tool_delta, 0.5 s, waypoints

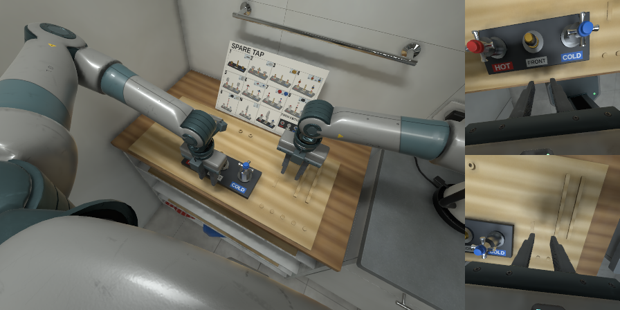R 195 624 341, 0 100 0, 87 0 -50, 37. L -82 643 329, 0 100 0, 87 0 -50, 37. Base. Head 24 56. Camera 739, 0 83 55, 100 0 0

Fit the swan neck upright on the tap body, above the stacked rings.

R500502500500500500500 L500502499500500500500 B502546436
